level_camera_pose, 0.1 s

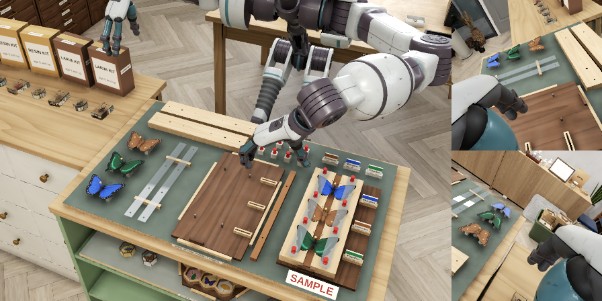R -329 755 1366, 0 100 0, -38 0 -93, 119, tips 21 -14 152, 30 130 154, 6 130 155. L 127 814 861, 16 98 11, 97 -13 -21, 119, tips 21 14 152, 34 -129 154, 9 -130 154. Base. Camera 988, 0 67 74, 100 0 0
R418689592500600500462500407119t500500500i500500500m500500500 L532703465516598511597487479119t500500500i500500500m500500500 B500500500

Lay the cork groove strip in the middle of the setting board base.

L532707460508599507595494470119
